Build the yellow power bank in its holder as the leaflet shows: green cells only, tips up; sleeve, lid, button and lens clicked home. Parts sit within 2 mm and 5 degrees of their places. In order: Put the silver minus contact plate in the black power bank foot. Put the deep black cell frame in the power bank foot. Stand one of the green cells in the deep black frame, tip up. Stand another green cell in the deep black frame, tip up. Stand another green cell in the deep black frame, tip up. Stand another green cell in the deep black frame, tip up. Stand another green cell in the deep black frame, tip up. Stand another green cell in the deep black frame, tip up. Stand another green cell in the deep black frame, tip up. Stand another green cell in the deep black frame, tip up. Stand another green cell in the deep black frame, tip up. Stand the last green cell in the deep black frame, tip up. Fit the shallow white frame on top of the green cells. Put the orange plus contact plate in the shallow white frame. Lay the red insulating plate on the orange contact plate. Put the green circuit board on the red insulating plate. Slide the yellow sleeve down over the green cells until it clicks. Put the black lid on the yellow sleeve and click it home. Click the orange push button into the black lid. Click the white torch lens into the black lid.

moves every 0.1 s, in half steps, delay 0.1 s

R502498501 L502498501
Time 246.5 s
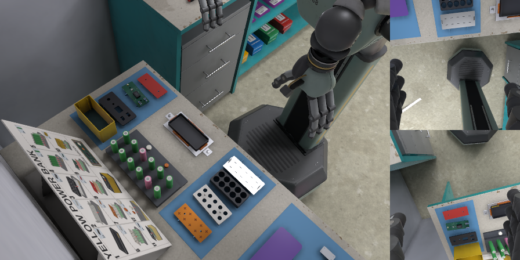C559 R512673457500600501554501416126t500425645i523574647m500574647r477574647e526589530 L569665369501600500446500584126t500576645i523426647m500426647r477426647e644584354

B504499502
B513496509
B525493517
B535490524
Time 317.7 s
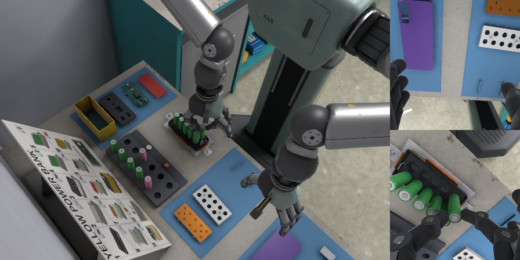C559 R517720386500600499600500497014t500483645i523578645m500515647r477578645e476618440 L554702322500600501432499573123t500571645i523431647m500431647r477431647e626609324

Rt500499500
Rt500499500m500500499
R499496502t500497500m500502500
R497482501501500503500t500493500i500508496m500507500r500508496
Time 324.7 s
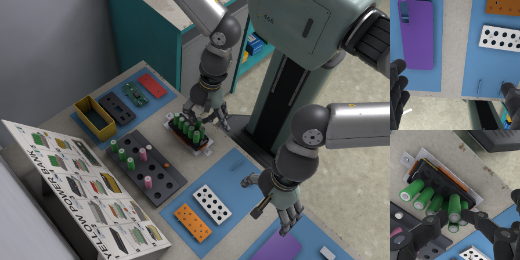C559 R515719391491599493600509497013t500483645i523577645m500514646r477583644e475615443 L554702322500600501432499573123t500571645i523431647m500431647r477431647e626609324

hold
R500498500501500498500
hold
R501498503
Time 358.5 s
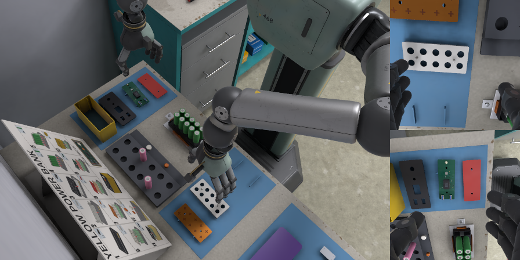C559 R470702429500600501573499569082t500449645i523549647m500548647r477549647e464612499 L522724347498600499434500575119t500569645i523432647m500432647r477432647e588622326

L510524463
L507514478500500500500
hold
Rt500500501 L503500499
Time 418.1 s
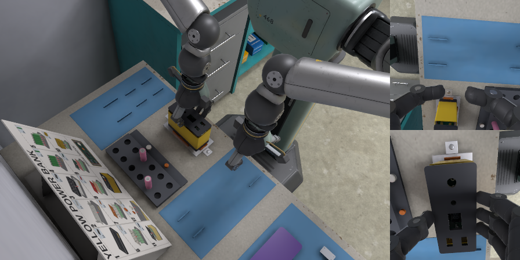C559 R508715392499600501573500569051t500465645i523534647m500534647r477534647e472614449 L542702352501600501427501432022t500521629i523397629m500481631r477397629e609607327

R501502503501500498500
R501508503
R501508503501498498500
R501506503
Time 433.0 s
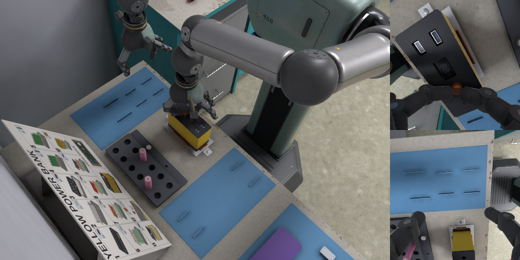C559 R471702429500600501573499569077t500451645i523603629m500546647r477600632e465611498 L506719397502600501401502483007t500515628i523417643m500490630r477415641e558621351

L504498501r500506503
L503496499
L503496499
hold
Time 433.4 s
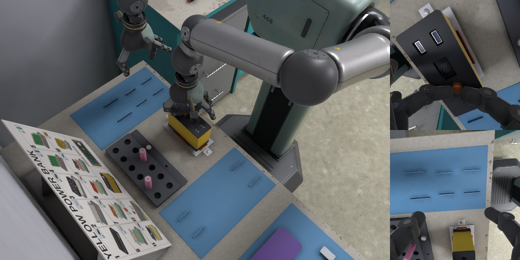C559 R470702429500600501573499569077t500451645i523603629m500546647r477600632e465611498 L506718396502600501401502483007t500515629i523422645m500490631r477422645e558621351

Li500501500
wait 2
Lt500498499m500503498
L503500499t500501500i500499500m500501500
Lm500499500
hold
Lt500502500m500498500
Lt500502500m500498500
Lt500505500i500499499m500493500r500498499
R504500498500498500500t500501500m500498500r500503497 L504496501t500505500i500488493m500492500r500488494
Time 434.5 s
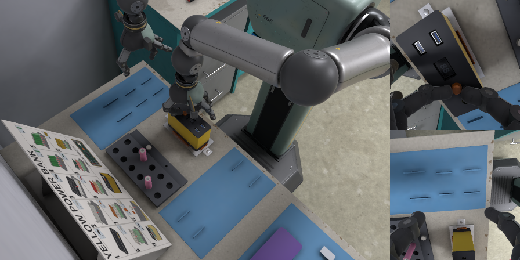C559 R470702429500600501573499569077t500451645i523603629m500546647r477600632e465611498 L506718396502600501401502483010t500517629i523422645m500489631r477422645e558621351

R505508484500486500500t500505497m500495496 L504480501t500503500i500484491m500494500r500483491
R507516471500474500500t500508493m500492492 L509466494500498500500t500501500i500483490r500484490e514474497
R508522462500466500500t500510489m500490488 L528466468500490500500i500487491r500489492e533472476
R510524459499464502500t500510486m500490487 L548474445500480500500i500491493r500492493e554466459
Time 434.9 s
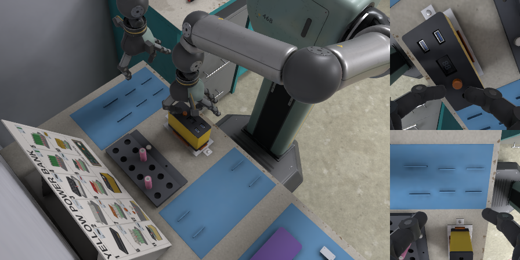C559 R471705426500600501565499576067t500456643i523603629m500541643r477599632e464611494 L506715396502600501402502483021t500520629i523407637m500482631r477407637e560618351

R511524457499462502500t500511489m500490491 L560478431501474503500r500494495e570468448
R510522459500462500500m500490496 L567478424499470502500i500497497e575482444
R509522461500464500500m500491499 L567480424500470500500r500498498e578492444
R506524461497464501500t500503500m500495500 L564480425500472500500i500499499
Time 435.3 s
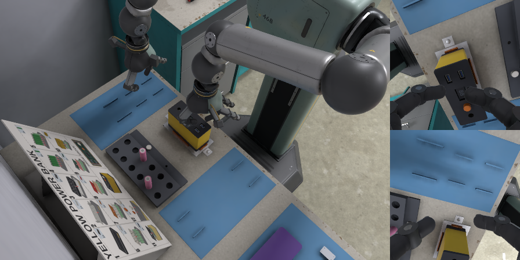C559 R473711415500600502538498593039t500470629i523603629m500527631r477599632e464611481 L520709380501600501408501462021t500520629i523399630m500482631r477398630e579611336

R508524459497462501500t500503501m500496500 L565480423498472499500
R509524461500462500500t500506502m500498500 L564480425498472499500e584478471
R509522461500464500500t500505500i500499501m500498499r500503497 L563482429498472499500e583474480
R509524461499464502500i500496503m500498499r500500499 L557480435500474500500e578488480
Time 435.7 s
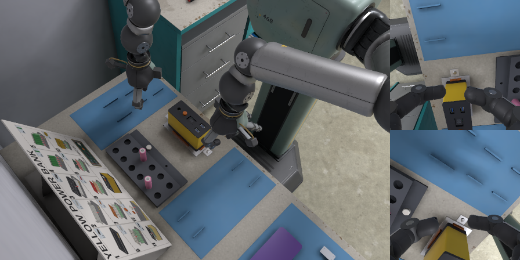C559 R474717406500600502510498600030t500474629i523603629m500522631r477599632e464613471 L534705363500600501418501443021t500520629i523397629m500482631r477398629e599608329

R508524459499462502500t500501500i500500499m500500501r500504497 L546484449500480500500
R506524461500462500500i500500499m500498500r500504496 L533490464498486499500
R506524461498464499500t500501500i500498502m500497499r500503498 L518496480498492499500
R505524463498464499500t500501500i500501500m500501500r500504496
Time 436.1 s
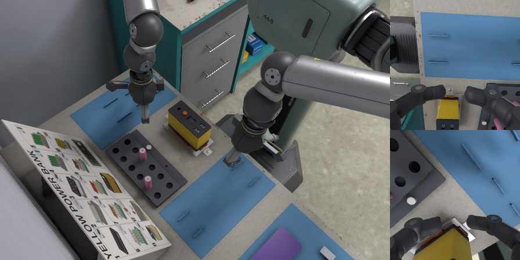C559 R475721398499600502484498599027t500476629i523601630m500521631r477599633e466615462 L542702353500600501426500433021t500520629i523397629m500482631r477398629e608608326

R505524463499462502500i500501499 L501498503
R506524461499462502500i500502498e507526457
R509524461498464499500e506530458
R508524462498464499500
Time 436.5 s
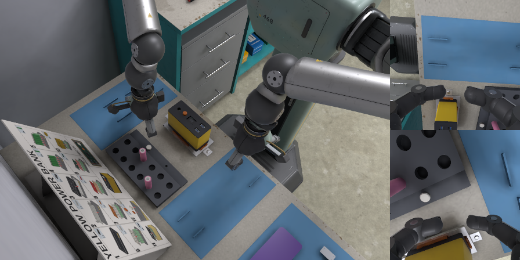C559 R477728388499600501454499589027t500476629i523602630m500521630r477602629e468620451 L543702352500600500427500432021t500520629i523397629m500482631r477398629e609608326

R507522464499464502500
R508522467499468502500
R506516473500476500500
R504510483500482500500
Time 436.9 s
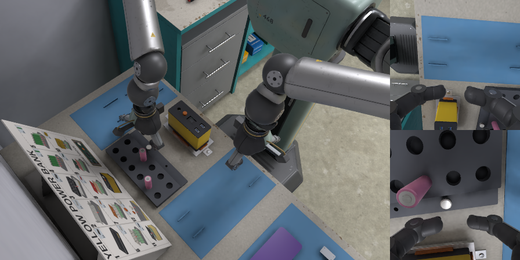C559 R478733381499600501435499576027t500477629i523602629m500522630r477602629e471622444 L543702352500600500427500432021t500520629i523397629m500482631r477398629e609608326

R500504493
R500500500497498501500
hold
hold
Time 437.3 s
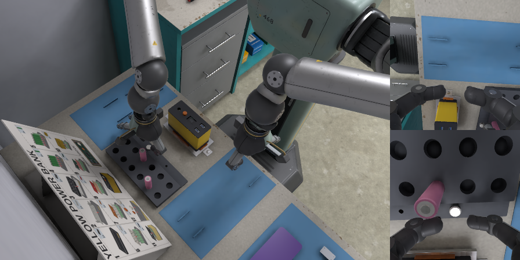C559 R478734378499600501429499570027t500477629i523602629m500522630r477602629e472623442 L543702352500600500427500432021t500520629i523397629m500482631r477398629e609608326

R502498501500500500500
hold
R502504501
R501514503e496520495
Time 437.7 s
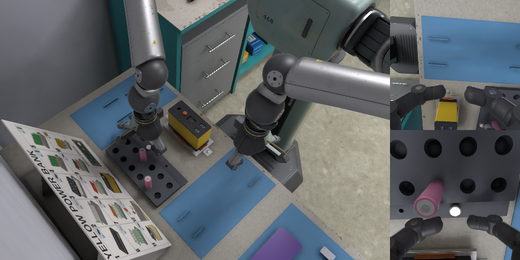C559 R478734378499600501428499570027t500477629i523602629m500522630r477602629e472623442 L543702352500600500427500432021t500520629i523397629m500482631r477398629e609608326

R501520503e493528496
R501522503e493530496
R501516503e495522497
Re498514496
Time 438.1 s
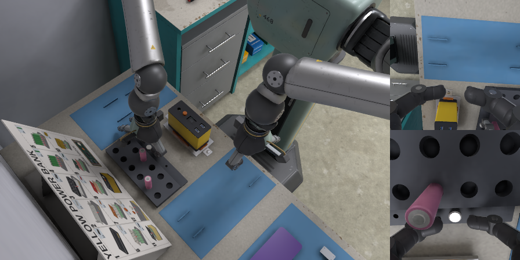C559 R478739378499600501428499570027t500477629i523602629m500522630r477602629e471628441 L543702352500600500427500432021t500520629i523397629m500482631r477398629e609608326

hold
hold
Rt500504500m500497500
Rt500505500m500495500
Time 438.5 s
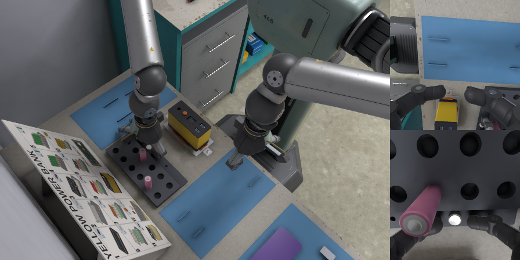C559 R478739378499600501428499570027t500477629i523602629m500522630r477602629e470629441 L543702352500600500427500432021t500520629i523397629m500482631r477398629e609608326

Rt500505500
Rt500504500m500495500
Rm500495500
Rt500503500m500495500
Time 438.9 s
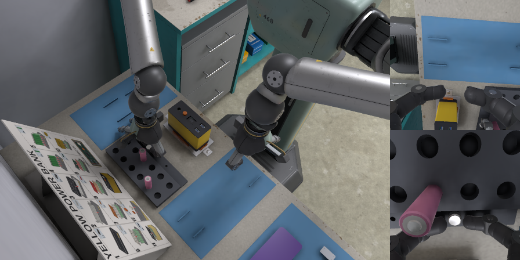C559 R478739378499600501428499570017t500482629i523602629m500516631r477602629e470629441 L543702352500600500427500432021t500520629i523397629m500482631r477398629e609608326

Rt500503500m500495500
Rt500504500m500495500
Rt500504500m500499500
Rt500500499m500498499
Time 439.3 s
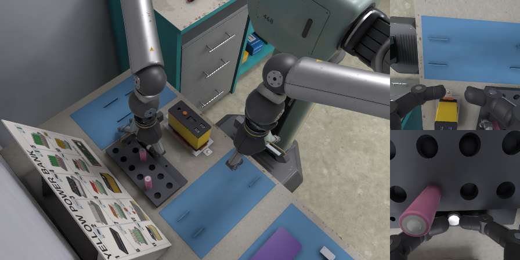C559 R478739378499600501428499570011t500484630i523602629m500512631r477602629e470628441 L543702352500600500427500432021t500520629i523397629m500482631r477398629e609608326

Rt500501498i500497503m500496497r500497503
Ri500495504r500496504
R502492501t500502499i500494505m500495498r500495505
R503478502i500494505r500494505
R507466507500506500500i500495504r500496503
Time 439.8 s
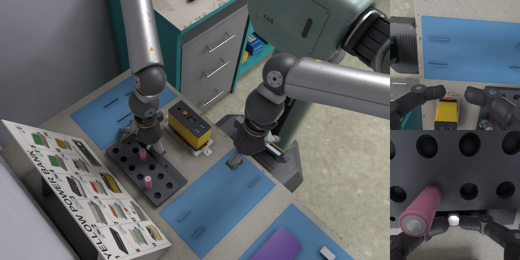C559 R478739378499600501428499570011t500484629i523598633m500512631r477600632e470628442 L543702352500600500427500432021t500520629i523397629m500482631r477398629e609608326

R513460513500516500500i500495504r500498501
R518458519500526500500
R521456523500532500500
R524454525501534498500
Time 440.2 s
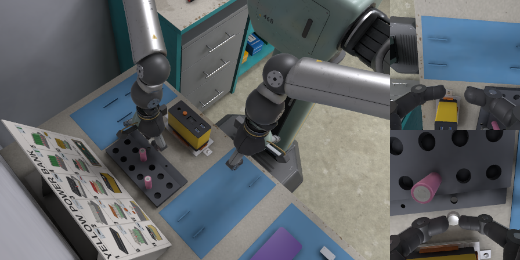C559 R481730381499600500439499580011t500483630i523592637m500512631r477592638e469623447 L543702352500600500427500432021t500520629i523397629m500482631r477398629e609608326

R524454525501534498500
R526456526500534500500
R526460526502534501500
R527466528502534501500
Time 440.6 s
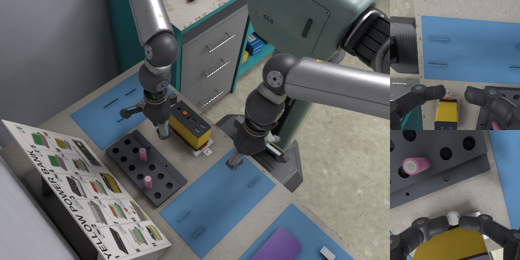C559 R486721386499600500459499591011t500483630i523592638m500512631r477591638e468620451 L543702352500600500427500432021t500520629i523397629m500482631r477398629e609608326

R531474530501532498500
R533482534501534498500e495494518
R535490535500534500500e497494515
R535496535500532500500
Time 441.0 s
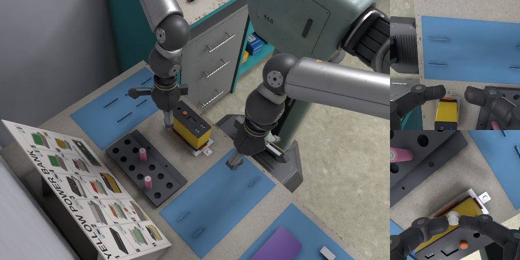C559 R492715392499600501484499599011t500483630i523592638m500512631r477591638e467617456 L543702352500600500427500432021t500520629i523397629m500482631r477398629e609608326

R535502535500530500500
R531506530500526500500
R523504523501518498500
R513502516501510498500
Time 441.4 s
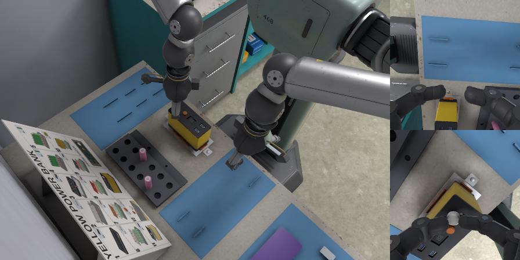C559 R499716399498600500507500600011t500483630i523592638m500512631r477591638e466618458 L543702352500600500427500432021t500520629i523397629m500482631r477398629e609608326

hold
hold
R502498501500500500500
hold
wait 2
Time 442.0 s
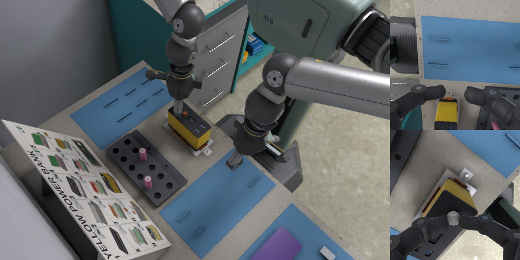C559 R500716401499600501512499599011t500483630i523592638m500512631r477591638e465618459 L543702352500600500427500432021t500520629i523397629m500482631r477398629e609608326

hold
R501498503
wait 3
R501502503492500502500
R501504503486498503500
R501504503489498502500
R502504501
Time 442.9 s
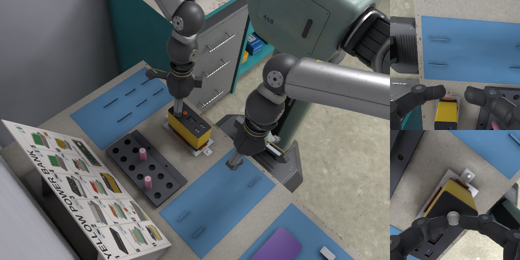C559 R500717401498600496511505599011t500483630i523592638m500512631r477591638e464619462 L543702352500600500427500432021t500520629i523397629m500482631r477398629e609608326

R502504501
R502504501
hold
hold
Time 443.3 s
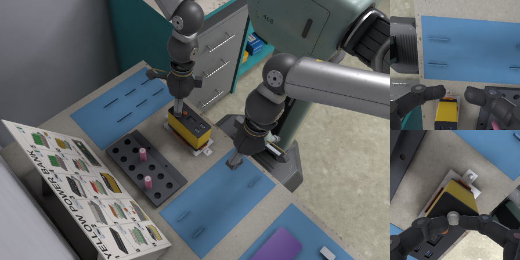C559 R500718401498600494511507599011t500483630i523592638m500512631r477591638e464620462 L543702352500600500427500432021t500520629i523397629m500482631r477398629e609608326

hold
R502504501t500505497i500499500m500494497r500503497
R502506501i500497502r500501499
R502508501i500495503m500493497r500500499
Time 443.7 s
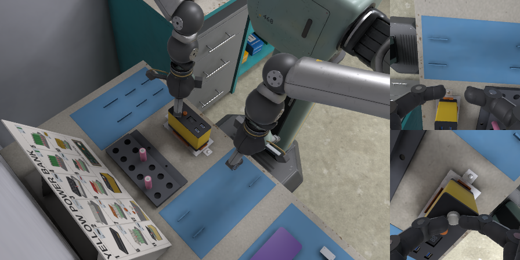C559 R500718401498600494511507599011t500483630i523591638m500512631r477591638e464620462 L543702352500600500427500432021t500520629i523397629m500482631r477398629e609608326

R501510503i500493504r500500499
Rr500501499
Ri500494503r500502499
R502502501i500494503
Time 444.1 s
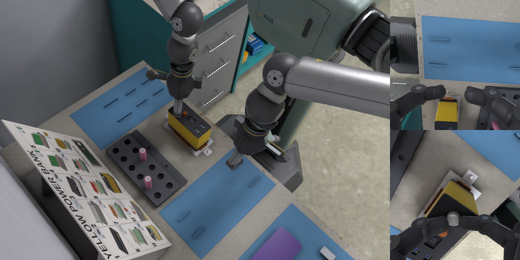C559 R500719401498600493511507599011t500483629i523585642m500512630r477586642e463621462 L543702352500600500427500432021t500520629i523397629m500482631r477398629e609608326

R502496501
R502496501
R502496501
hold
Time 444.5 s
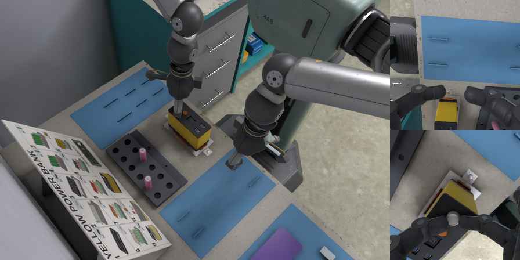C559 R500718401498600494511506599011t500483630i523579645m500512631r477589640e464620462 L543702352500600500427500432021t500520629i523397629m500482631r477398629e609608326

R502496501
Ri500498501m500494497
hold
Rt500504498i500499500m500495498
R502498501t500501499i500501500m500498499
R502500501t500499500m500501500
hold
Rt500498500m500501500
Rt500498500m500502500
Rt500496500m500504500
Rt500495500i500508496m500507500r500504497
R501496503t500497500i500512493r500509493
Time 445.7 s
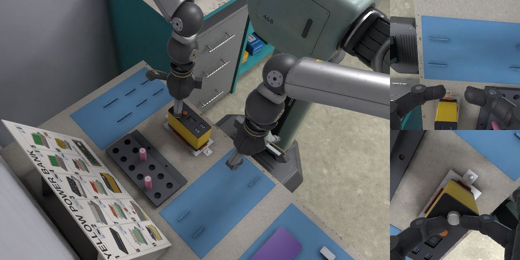C559 R500718401498600494511507599015t500481630i523579645m500514631r477589640e464620462 L543702352500600500427500432021t500520629i523397629m500482631r477398629e609608326

R499480504i500512493m500503500
R496466507500504500500t500500499i500514490r500506495
R480466523501516498500i500512491r500505496e499480535
R462472540501528498500t500501500i500508493r500510492e494484553
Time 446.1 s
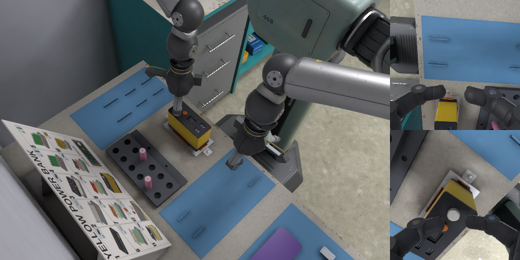C559 R500715401498600494512506599023t500479629i523594637m500519631r477593637e464618464 L543702352500600500427500432021t500520629i523397629m500482631r477398629e609608326

R452478547504532498500i500504497e496478560
R449480552504534498500i500503497e501478560
R449480548503534499500
R448480550504536498500
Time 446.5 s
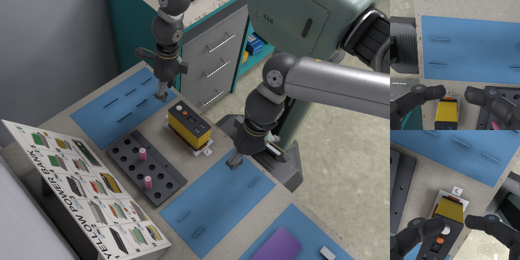C559 R490710411498600496535504594022t500479629i523601631m500519631r477601631e463614477 L543702352500600500427500432021t500520629i523397629m500482631r477398629e609608326

R451480549506534499500e505486554
R451480549504534501500e511478553
R454480544503532499500e505494547
R460482539504528498500e501504539
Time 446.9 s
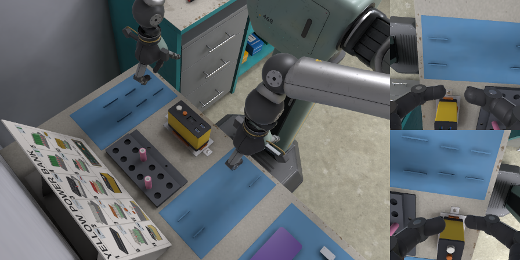C559 R477705423499600499561502579022t500479629i523602629m500519631r477602630e463612494 L543702352500600500427500432021t500520629i523397629m500482631r477398629e609608326

R469486532503522499500
R478490522502516501500
R490494512
hold
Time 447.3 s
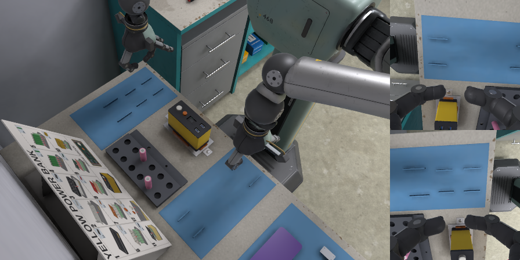C559 R470702429500600500572500569022t500479629i523602629m500519631r477602630e464613499 L542702352500600500427500432021t500520629i523397629m500482631r477398629e609608326

hold
R502498501
hold
hold
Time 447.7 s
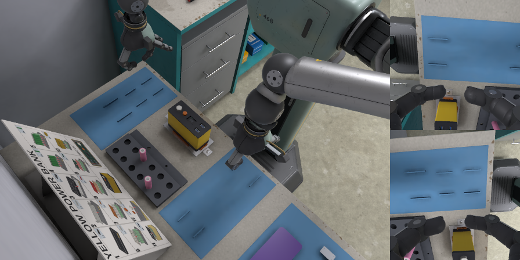C559 R470702429499600501572500569022t500479629i523602629m500519631r477602630e464613499 L543702352500600500427500432021t500520629i523397629m500482631r477398629e609608326

hold
hold
hold
hold
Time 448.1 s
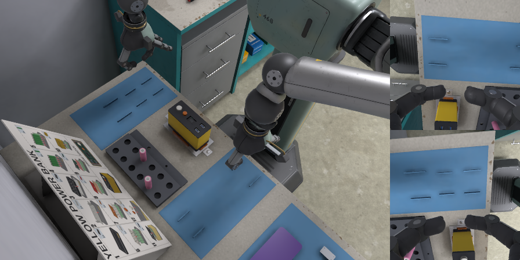C559 R470702429499600501572500569022t500479629i523602629m500519631r477602630e464613499 L543702352500600500427500432021t500520629i523397629m500482631r477398629e609608326

hold
hold
hold
hold
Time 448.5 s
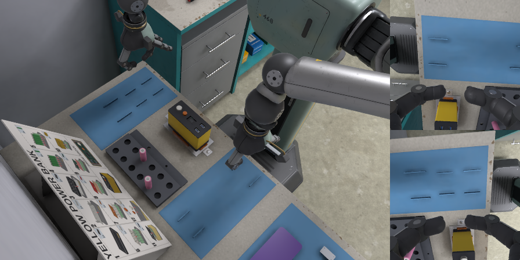C559 R470702429499600501572500569022t500479629i523602629m500519631r477602630e464613499 L543702352500600500427500432021t500520629i523397629m500482631r477398629e609608326

done
